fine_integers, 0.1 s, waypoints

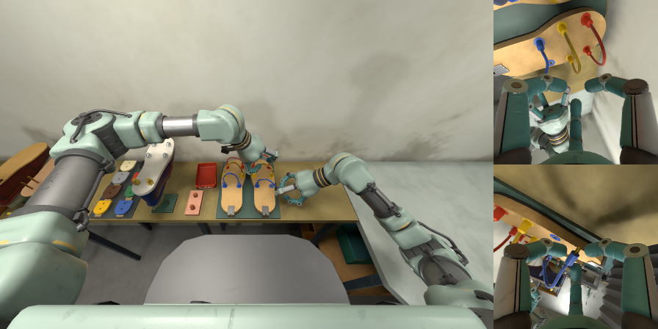R 429 -126 49, 13 66 -74, -99 11 -7, 29, tips 0 -22 133, 20 11 133, -19 12 133. L 501 -61 143, 25 -48 -84, 94 32 9, 29, tips 0 23 132, 20 -11 133, -20 -11 133. Base. Head 0 49. Camera 104 -1 581, 66 0 -75, 0 -100 0
42885,-12630,4904,-16904,18332,5680,2918,0,-2238,13261,1979,1127,13258,-1945,1154,13286,50089,-6081,14307,15482,21054,-3394,2949,0,2276,13242,1983,-1098,13253,-1980,-1134,13257,0,0,0,8,8493

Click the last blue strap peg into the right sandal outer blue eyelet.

42873,-12665,4912,-16912,18432,5539,1956,0,-1743,13260,1581,928,13258,-1546,856,13285,50057,-6131,14277,15516,20976,-3323,2938,0,2333,13235,2057,-1172,13256,-1985,-1146,13250,25,29,7,144,8408
